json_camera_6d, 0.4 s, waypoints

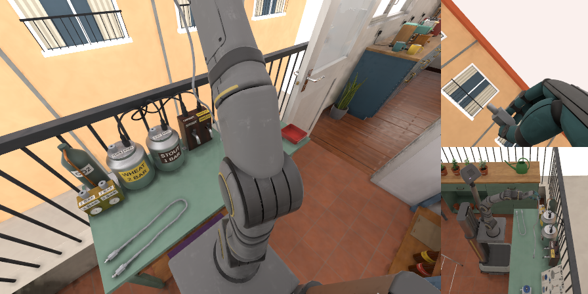R -158 -354 349, -44 -4 90, -34 -92 -21, 11, tips 12 27 104, 18 51 105, 3 50 105. Base. Camera 1490, 0 -69 -73
{"arm": {"position": [-0.158, -0.354, 0.349], "rotation": [-0.829, 0.400, -0.391, -0.343, -0.916, -0.208], "gripper": 0.011, "thumb": [0.012, 0.027, 0.104], "index": [0.018, 0.051, 0.105], "middle": [0.003, 0.050, 0.105]}, "base": [0.000, 0.000, 0.000]}

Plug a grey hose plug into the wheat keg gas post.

{"arm": {"position": [-0.163, -0.356, 0.336], "rotation": [-0.817, 0.413, -0.402, -0.342, -0.909, -0.238], "gripper": 0.000, "thumb": [0.015, 0.047, 0.097], "index": [0.017, 0.039, 0.100], "middle": [0.003, 0.045, 0.103]}, "base": [0.000, 0.000, 0.000]}
